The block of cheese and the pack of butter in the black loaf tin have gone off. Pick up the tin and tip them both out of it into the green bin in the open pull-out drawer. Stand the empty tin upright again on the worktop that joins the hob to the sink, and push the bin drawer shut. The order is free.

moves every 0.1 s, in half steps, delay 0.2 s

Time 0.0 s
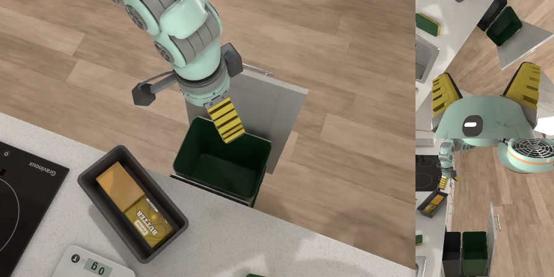C568 R497635318515599501451507587087e461591346

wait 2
R503500497499498498500
R506500495499496496500
R508498491499494493500
R510498490498492491500
R513500487498490488500e502516490
R516504485498488488500e507518489
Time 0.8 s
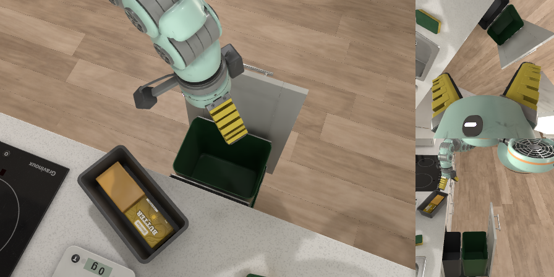C568 R498635317518598501449509586087e461591346

R515506480497486487500e504520486
R514508479494484487500e504524489
R514516479493484485500e502530490
R514522479493484485500e505536491
R509528477493482488500e507538489
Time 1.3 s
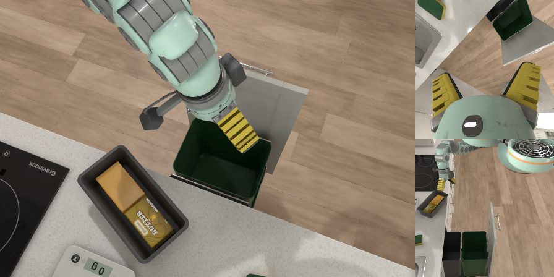C568 R501636313527596501442516580087e462596343

R505538478491480489500e506546492
R502548480491480492500e507550496
R497554484489480496500e510554502
R493562488487478497500e507558505
R486568493486478501500e506560511
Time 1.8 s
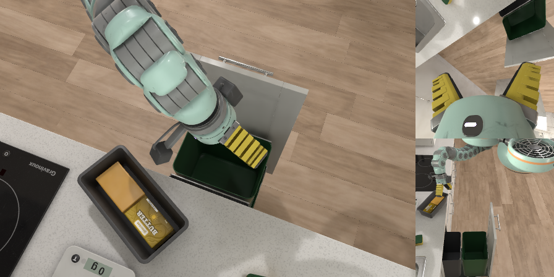C568 R503645306539592500431529567087e464606340

R479576499485476507500e507564515
R474578503483474511500e506564521
R465578505483472517500
R461576509482470520500
R456570513482466522500
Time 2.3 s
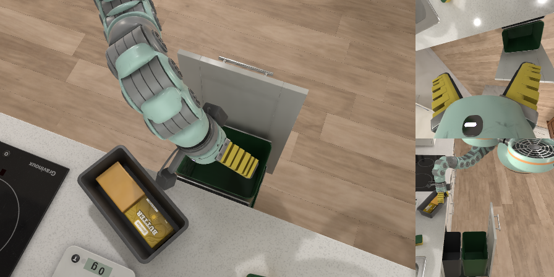C568 R499664305536593497418533546087e465622343

R452562514483464527500
R449556516483462530500e488546530
R449544513483462532500e483538530
R443536513481456536500
R445530514482452538500
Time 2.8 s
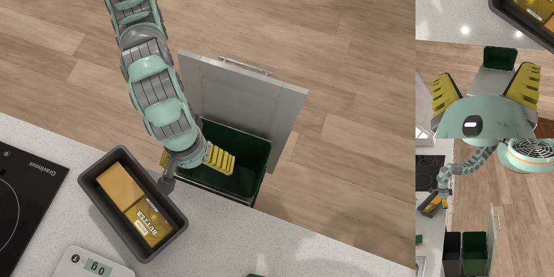C568 R488681308519598491403520515087e465635351

R452518508485456535500
R460508504487460534500e488514523
R464502504488460533500e486510521
R470494501488462530500e487506519
R477490498490466529500e493502516
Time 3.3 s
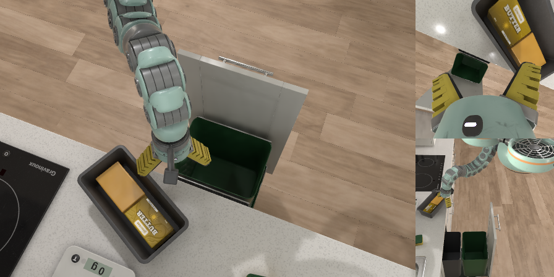C568 R475687310494597478404488476087e461642358

R482490500492470528500
R486488499493474523500
R492488496494478518500
R495490497494482515500
R496494498496486511500
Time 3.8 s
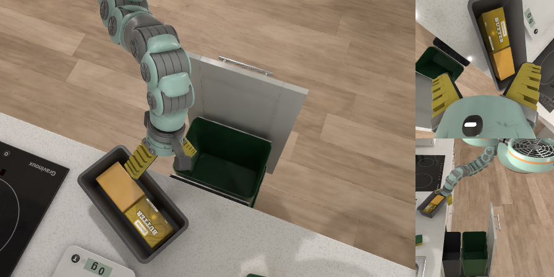C568 R469685310479591465421463450087e459643362

R497496500498492507500
hold
hold
R497516497500500500460
R492536494500498500460
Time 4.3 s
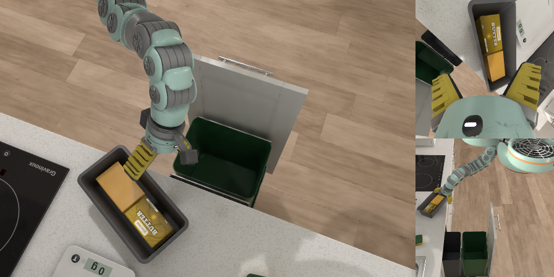C568 R467683310475588460431455444087e458643364

R490554490500496500460
R486562489500496500500
R490558488499496498460
R493550488500498500460
R497542487500500500463
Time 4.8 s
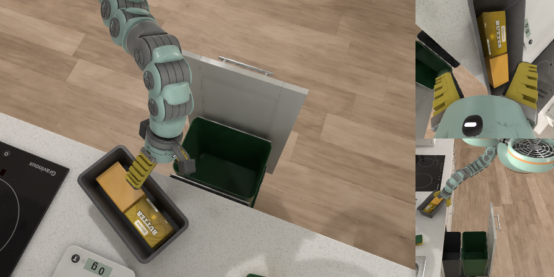C568 R466691308475588460432455443082e458647364

R497536490
R496524493
R499514496
R499508498
hold
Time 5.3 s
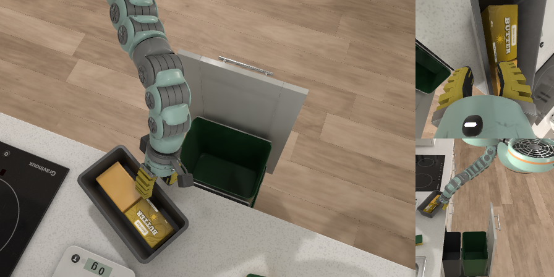C568 R464704305476588460432455442039e462649363

hold
R500500500500500500463
hold
hold
hold
hold
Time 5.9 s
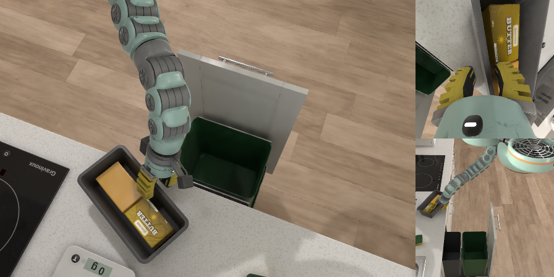C568 R464705305476588460432455442036e462650363

hold
hold
hold
hold
hold
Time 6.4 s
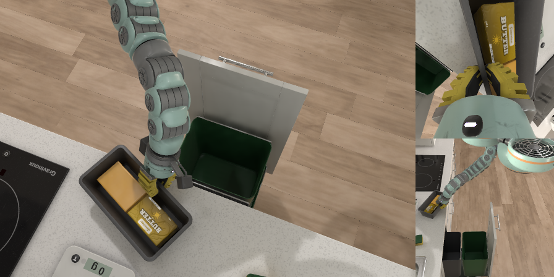C568 R464704304476588460432455442004e462649363

R500500500498500501500
R500494500495502504500
R501482502492502506500
R504468502491502508500
R507454502489502509500
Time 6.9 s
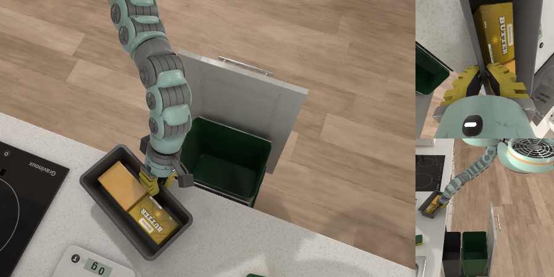C568 R464704305474587459433453443002e462650363

R511448504489502509500
R509456505
R508462504495500507500
R506474501
hold
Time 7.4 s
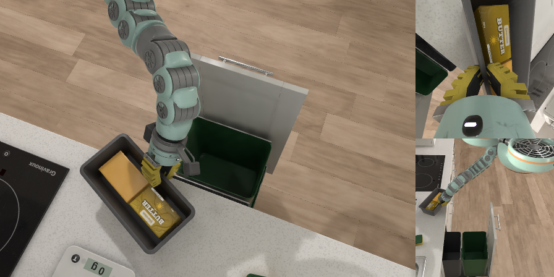C568 R466695307470584455434448446003e461649366

hold
hold
hold
hold
hold
R499492496
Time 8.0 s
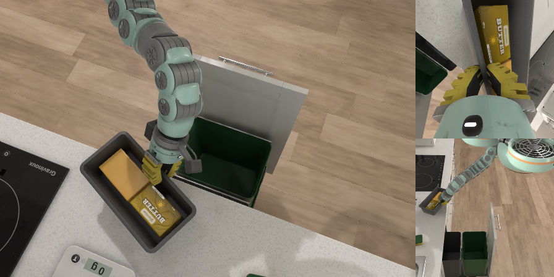C568 R467693307470584455434447446003e462648366

hold
hold
hold
R518490516498490501500e493500511
R541488534500482500500e491504523
R564486556504472499500e495508532
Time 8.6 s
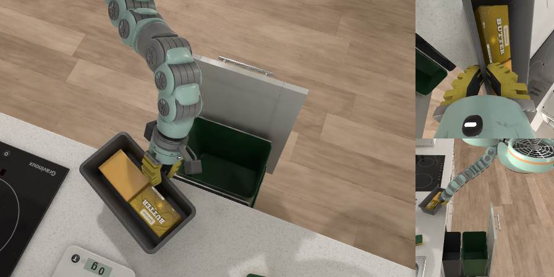C568 R467693307470584455434447446003e462648366

R574486569507466496500e498508535
R578488576511464494500e504508536
R579496578514464491500e510508531
R578508576520470489500e516508526
R573518570523476487500
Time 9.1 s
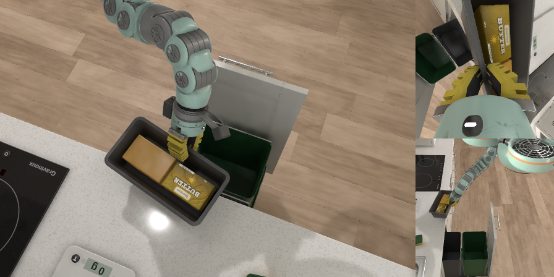C568 R482690322485588454448454429003e460650373

R558528558530486486500
R542536548534494485500
R528536537533502483500
R518532529531510485500
R513528523531514485500
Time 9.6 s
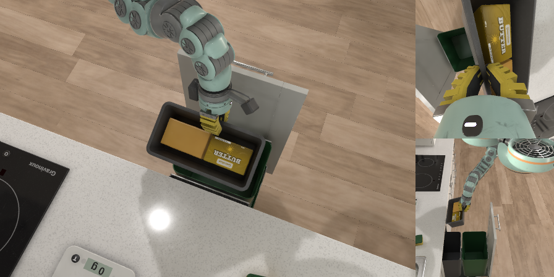C568 R497696338502596473457476413003e465652376

R511524520529516484500
R507518515527516483500
R503518513527520483500
R501512507524522483500
R498512507523524481500
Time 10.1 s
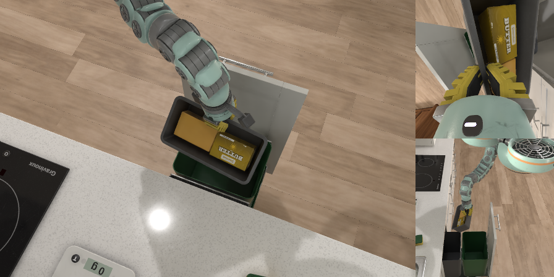C568 R501706346518598504446513417002e466655374

R495508507522524482500
R495506507520524481500
R497504505519526479500
R495504504518526478500
R497502505518526478500
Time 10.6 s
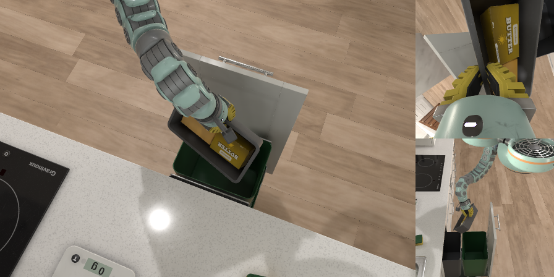C568 R501710348538591519435541436001e461658372

R496500508515526477500
R494498508515528477500
R494496505514528476500
R497492503511528476500
R495492504508528475500
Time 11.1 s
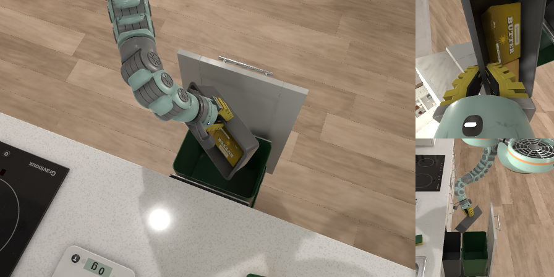C568 R500712350560577520433563461001e453663376

R495490509508528475500
R495486507507528474500e477518542
R497486505504526476500e482516541
R495488504502522480500
R500486503503518485500
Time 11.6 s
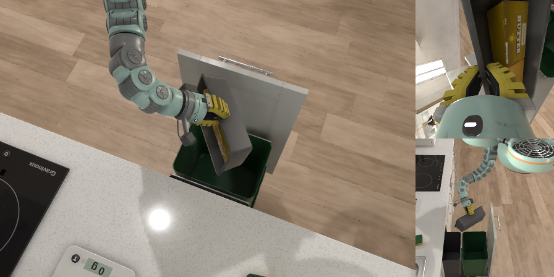C568 R500711352580560507441579483002e448668386

R498488501503512487500
R498492501502506493500
hold
hold
hold
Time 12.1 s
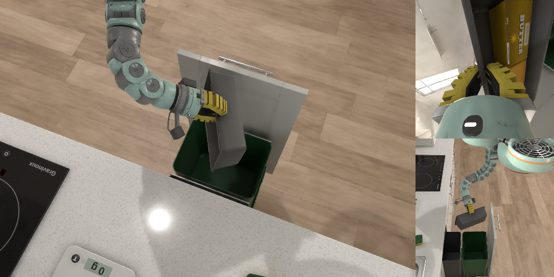C568 R499709353586550496450586493002e446670393

R500496500500500497500
hold
R499498498
R499504498e498508501
R499514498e498518501
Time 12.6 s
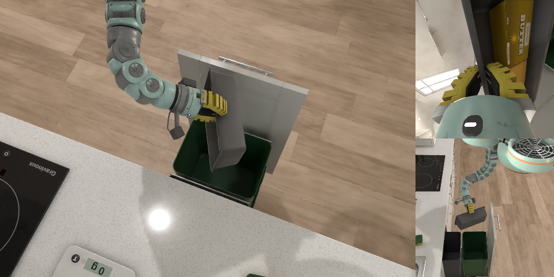C568 R499709353587550496450586493002e446670393

R500524500e498530501
R499532498e498538501
R499540498e498544501
R499548498e499546498
R499550498e499544498
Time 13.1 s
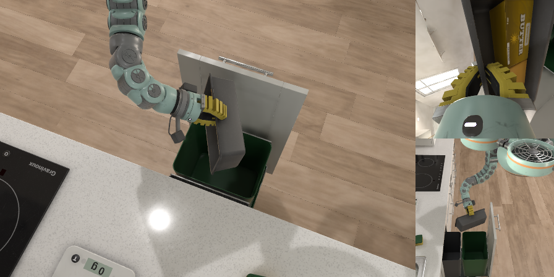C568 R499716353587550496450586493002e446676393

R499544498e500542500
R499538498e498540501
R499538498e498540501
R499536498e498540501
R500536497e498542501
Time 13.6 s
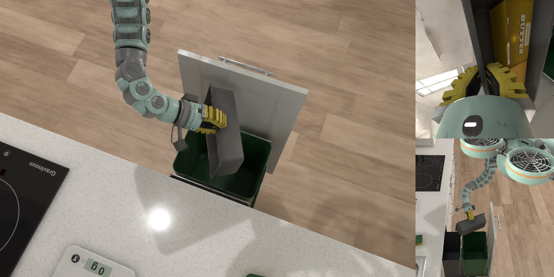C568 R499729353587550496450586493002e446688392

R499540498e498544501
R499538498e498544501
R499538498e498542501
R499536498e498542501
R499540498e498542501
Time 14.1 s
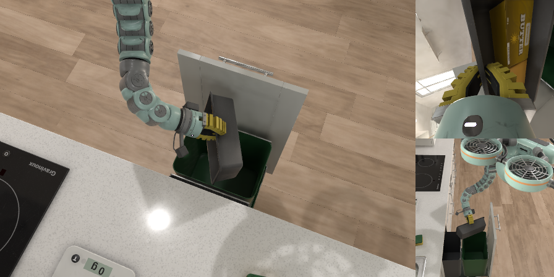C568 R499740353587550496450586493002e446699392

R499536498e498542501
R499538498e498542501
R500538497e500542500
R500538497e500542500
R499538498e498542501
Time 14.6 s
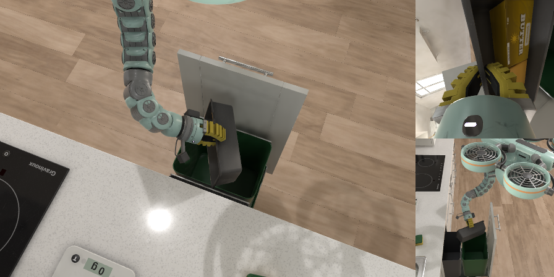C568 R499751353587550496450586493002e446710392

R497538500e500542503
R499540498e498542501
R500538497e498542501
R499538498e498542501
R499534498e500542503
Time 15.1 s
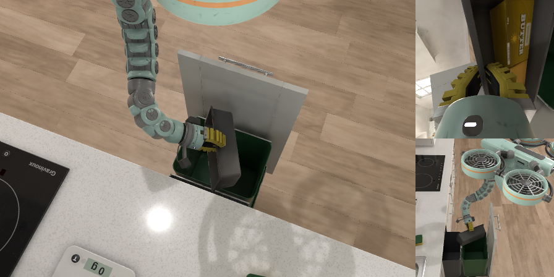C568 R499763353587550496450586493002e446721392

R499530498e498542504
R500522497e498534504
R499512498e498520501
hold
hold
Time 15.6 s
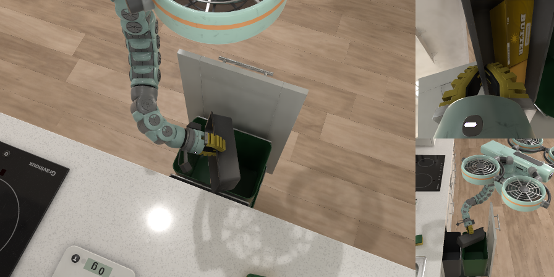C568 R499771353587550496450586493002e446732393

hold
hold
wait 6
R498500507501504492500
R497504518502506483500
R493506526503508475500
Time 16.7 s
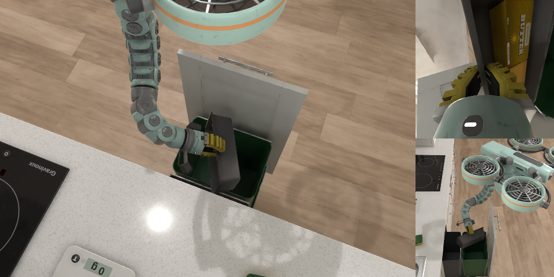C568 R499772353587550496450586493002e446733393

R492502525502512470500
R492498519500514469500
R497496515500514469500
R503494510499514467500
R509494505496516467500
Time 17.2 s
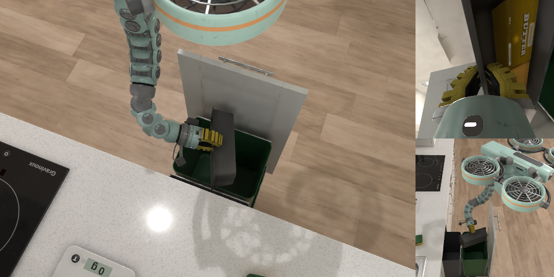C568 R497773358594531488468595498002e445737400

R523494497495518468500
R537494488494518474500
R556492477496514483500
R573490469498508491500
R572476472500504490500
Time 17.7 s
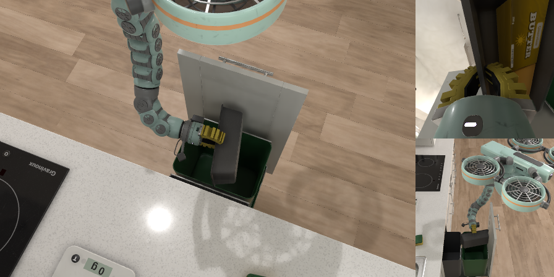C568 R501773359596507474492600498003e447739400

R556452477496500483500
R531442487492498478500e516494485
R513440497491498474500e508498494
R503446500491500474500e502498499
R500448503494500474500e502500499
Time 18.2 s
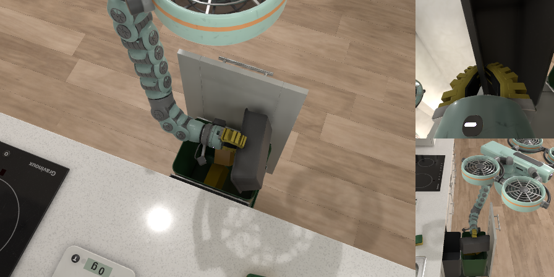C568 R517764353594491468508600494002e454737391

R497458500494500479500e500500497
R497466500495498484500
R500478500497498490500
R500488500
hold
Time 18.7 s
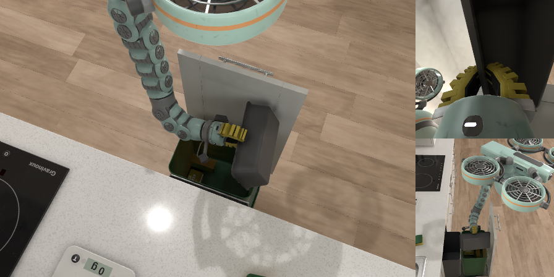C568 R517753353591471470526596489002e454737391

R500498500500500497500
hold
R499498498499500498500
R500498500
hold
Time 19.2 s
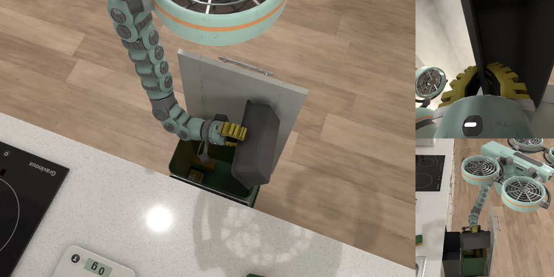C568 R517751353590469470529595489002e454737390

hold
R500494497e504498505
R500488500e505492509
R501478502e505484509
R502468499e498478510
